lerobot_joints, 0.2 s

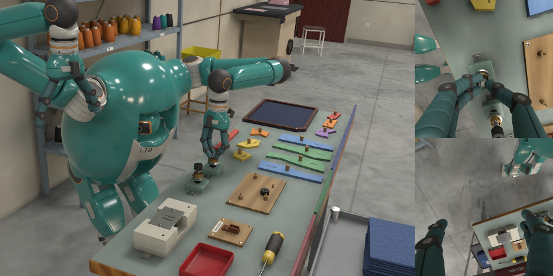R joints 79 139 -26 112 -44 105 109, 285 -419 1126, 0 0 -100, 0 100 0, 126, tips 0 -75 146, 12 74 147, -12 74 147. L joints 120 49 -72 120 -79 90 97, 381 27 917, 1 -1 -100, 100 -2 1, 2, tips 0 10 146, 12 -9 147, -12 -8 147. Torso joints 381. Base. Camera 1158 -962 1495, -58 71 -39, 76 65 6
{"right_j1.pos": 78.7, "right_j2.pos": 138.7, "right_j3.pos": -26.1, "right_j4.pos": 111.9, "right_j5.pos": -44.1, "right_j6.pos": 105.4, "right_j7.pos": 108.8, "right_grip.pos": 100, "right_thumb_x.pos": 0.0, "right_thumb_y.pos": -74.9, "right_thumb_z.pos": 145.6, "right_index_x.pos": 11.5, "right_index_y.pos": 73.6, "right_index_z.pos": 146.7, "right_middle_x.pos": -11.5, "right_middle_y.pos": 73.6, "right_middle_z.pos": 146.7, "left_j1.pos": 119.9, "left_j2.pos": 48.7, "left_j3.pos": -71.6, "left_j4.pos": 119.7, "left_j5.pos": -78.9, "left_j6.pos": 90.4, "left_j7.pos": 96.8, "left_grip.pos": 2, "left_thumb_x.pos": 0.0, "left_thumb_y.pos": 10.3, "left_thumb_z.pos": 145.6, "left_index_x.pos": 11.5, "left_index_y.pos": -9.3, "left_index_z.pos": 146.7, "left_middle_x.pos": -11.5, "left_middle_y.pos": -8.2, "left_middle_z.pos": 146.9, "t1.pos": 380.8, "forward.pos": 0.0, "left.pos": 0.0, "turn_left.pos": 0.0}

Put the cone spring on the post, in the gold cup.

{"right_j1.pos": 78.7, "right_j2.pos": 138.7, "right_j3.pos": -26.1, "right_j4.pos": 111.9, "right_j5.pos": -44.1, "right_j6.pos": 105.4, "right_j7.pos": 108.8, "right_grip.pos": 100, "right_thumb_x.pos": 0.0, "right_thumb_y.pos": -74.9, "right_thumb_z.pos": 145.6, "right_index_x.pos": 11.5, "right_index_y.pos": 73.6, "right_index_z.pos": 146.8, "right_middle_x.pos": -11.5, "right_middle_y.pos": 73.6, "right_middle_z.pos": 146.7, "left_j1.pos": 120.0, "left_j2.pos": 48.8, "left_j3.pos": -71.7, "left_j4.pos": 119.7, "left_j5.pos": -78.8, "left_j6.pos": 90.3, "left_j7.pos": 98.5, "left_grip.pos": 0, "left_thumb_x.pos": 0.0, "left_thumb_y.pos": 10.3, "left_thumb_z.pos": 145.6, "left_index_x.pos": 11.5, "left_index_y.pos": -9.3, "left_index_z.pos": 146.7, "left_middle_x.pos": -11.5, "left_middle_y.pos": -8.2, "left_middle_z.pos": 146.9, "t1.pos": 380.8, "forward.pos": -0.1, "left.pos": 0.1, "turn_left.pos": 0.0}
